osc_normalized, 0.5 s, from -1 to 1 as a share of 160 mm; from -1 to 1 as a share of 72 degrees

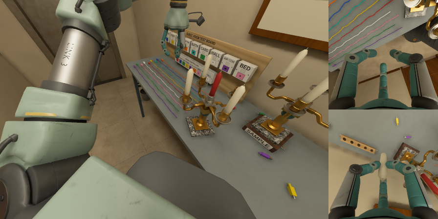R 449 -464 342, 1 0 -100, 65 76 0, 14, tips 0 -15 146, 13 7 146, -13 7 146. L 584 222 311, -2 3 -100, -56 -83 -1, 36, tips 0 26 147, 22 -13 146, -22 -13 147. Base. Camera 97 33 498, 61 30 -73, 44 -90 0

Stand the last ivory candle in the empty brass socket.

[0.236, 0.566, 0.297, -0.001, 0.002, 0.140, 1.00, 0.000, 0.000, 0.000, 0.000, 0.000, 0.000, 0.000, 0.000, 0.000, 0.000, 0.002, 0.000, 0.000, 0.000, 0.000, 0.50, 0.000, 0.000, 0.000, 0.000, 0.000, 0.000, 0.000, 0.000, 0.000, 0.000, 0.000, 0.000]
